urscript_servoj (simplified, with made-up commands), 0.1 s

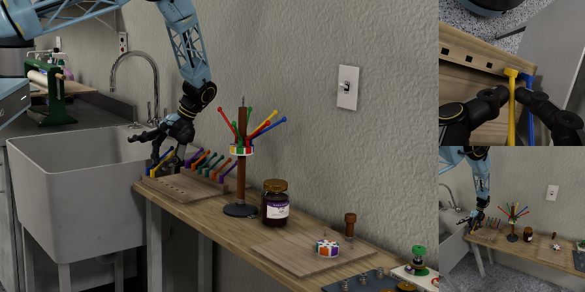R joints -10 65 34 93 -16 50 -96, 527 415 75, -45 8 -89, -68 61 40, 4, tips 0 -15 176, 30 125 157, 0 13 179, -30 125 157. Torso joints 604. Camera 579 -1423 612, 7 96 -25, 100 -7 1
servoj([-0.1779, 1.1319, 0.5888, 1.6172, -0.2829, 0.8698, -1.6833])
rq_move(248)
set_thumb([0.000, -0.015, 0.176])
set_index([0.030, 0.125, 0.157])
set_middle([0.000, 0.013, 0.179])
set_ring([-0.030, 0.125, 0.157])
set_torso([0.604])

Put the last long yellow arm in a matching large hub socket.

servoj([-0.1730, 1.1126, 0.5962, 1.6260, -0.2774, 0.8802, -1.6805])
rq_move(255)
set_thumb([0.000, 0.004, 0.167])
set_index([0.030, 0.116, 0.164])
set_middle([0.000, -0.017, 0.162])
set_ring([-0.030, 0.117, 0.163])
